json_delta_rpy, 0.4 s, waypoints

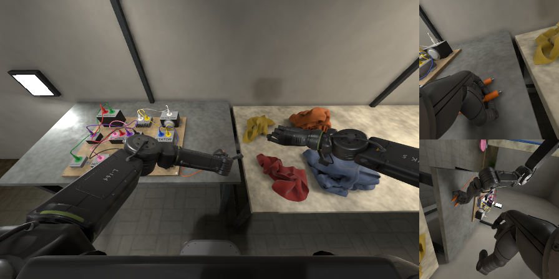R 492 -259 221, 86 13 -50, -15 99 1, 32, tips 13 9 91, 13 70 91, 5 37 62, -8 33 55, -18 33 50. L 527 -79 -17, 19 -34 -92, -88 -47 0, 7, tips 15 -25 90, 15 -53 91, 6 -36 63, -9 -34 55, -18 -33 50. Base. Head 0 50. Camera 130 -2 621, 64 0 -77, 0 -100 0

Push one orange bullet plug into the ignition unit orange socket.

{"right": {"position": {"x": 0.3, "y": 0.0, "z": -0.2}, "thumb": {"thumb_x": -0.2, "thumb_y": -0.1, "thumb_z": 0.5}, "index": {"index_x": -0.3, "index_y": 0.5, "index_z": 0.3}, "middle": {"middle_x": 0.0, "middle_y": 0.0, "middle_z": 0.1}, "little": {"little_x": 0.1, "little_y": 0.1, "little_z": 0.0}}, "left": {"position": {"x": 0.3, "y": 0.2, "z": -0.6}, "grip": 0.00, "thumb": {"thumb_x": 0.0, "thumb_y": -3.5, "thumb_z": 0.0}, "index": {"index_x": 0.9, "index_y": 5.2, "index_z": 0.1}, "middle": {"middle_x": 0.0, "middle_y": 0.0, "middle_z": 0.3}, "ring": {"ring_x": -0.1, "ring_y": 0.0, "ring_z": 0.0}, "little": {"little_x": 0.2, "little_y": 0.0, "little_z": -0.1}}, "base": {"forward": 0.0, "left": 0.1, "turn_left": 0.0}, "head": {"pan": -0.1, "tilt": 0.0}}
